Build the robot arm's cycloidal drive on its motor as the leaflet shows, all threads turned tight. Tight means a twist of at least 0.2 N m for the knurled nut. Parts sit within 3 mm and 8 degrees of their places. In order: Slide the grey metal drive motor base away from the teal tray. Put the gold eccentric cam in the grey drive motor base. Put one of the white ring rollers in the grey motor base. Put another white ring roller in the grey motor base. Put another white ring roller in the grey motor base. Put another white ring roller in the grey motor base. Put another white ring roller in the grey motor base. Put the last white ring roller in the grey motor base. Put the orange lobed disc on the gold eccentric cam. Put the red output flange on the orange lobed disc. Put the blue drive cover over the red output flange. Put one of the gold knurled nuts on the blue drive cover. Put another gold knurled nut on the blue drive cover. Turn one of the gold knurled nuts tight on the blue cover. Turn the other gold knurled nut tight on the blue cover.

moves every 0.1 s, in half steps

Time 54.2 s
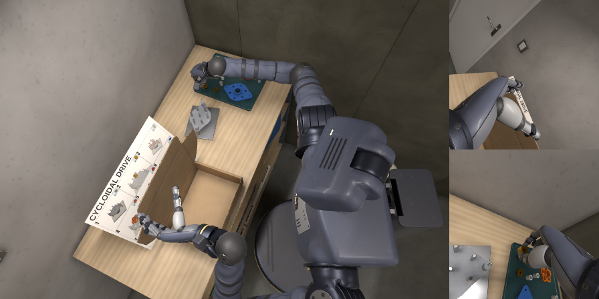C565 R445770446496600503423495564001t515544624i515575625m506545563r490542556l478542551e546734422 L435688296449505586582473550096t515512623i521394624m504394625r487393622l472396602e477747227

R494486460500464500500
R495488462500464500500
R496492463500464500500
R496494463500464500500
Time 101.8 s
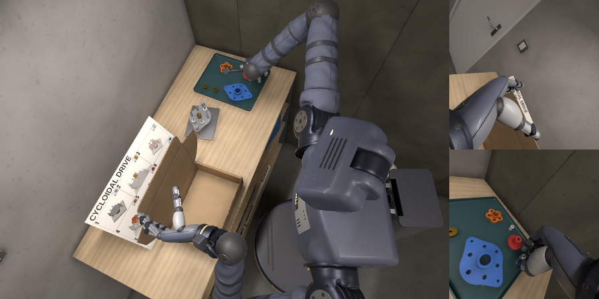C565 R499778459500600505505495600011t516529624i515565626m507544574r490540566l479539560e554672429 L436688296449505586582473550096t515512623i521394624m504394625r487393622l472396602e477747227

R554532539500494500500
R528536521500496500500
R510532506
R503518501
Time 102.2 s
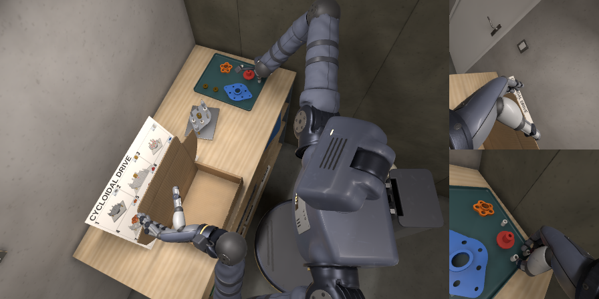C565 R508786465499600505500495600011t516529624i515565626m507544574r490540566l479539560e554673429 L436688296449505586582473550096t515512623i521394624m504394625r487393622l472396602e477747227

hold
hold
R499500498
hold
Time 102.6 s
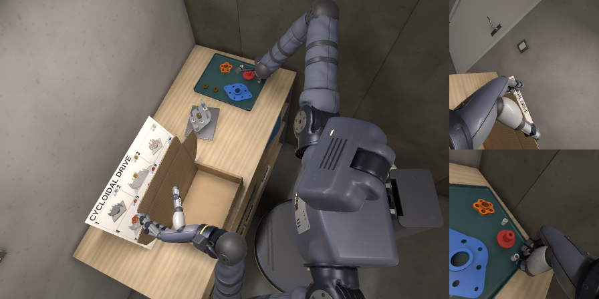C565 R508786465500600505501495600011t516529624i515565626m507544574r490540566l479539560e554674430 L436688296449505586582473550096t515512623i521394624m504394625r487393622l472396602e477747227

hold
hold
hold
hold
Re516510500
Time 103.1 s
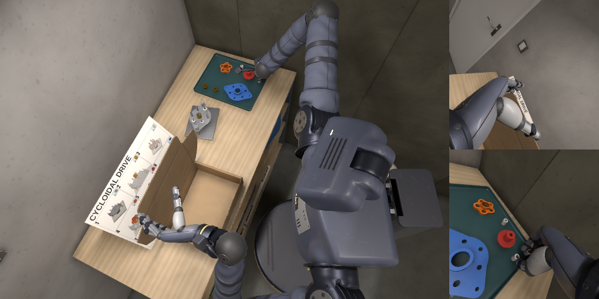C565 R508786465500600505501495600011t516529624i515565626m507544574r490540566l479539560e554674430 L435688296449505586582473550096t515512623i521394624m504394625r487393622l472396602e477747227

Re530516500
R500500500e530520500
Re527520499
Re522520499
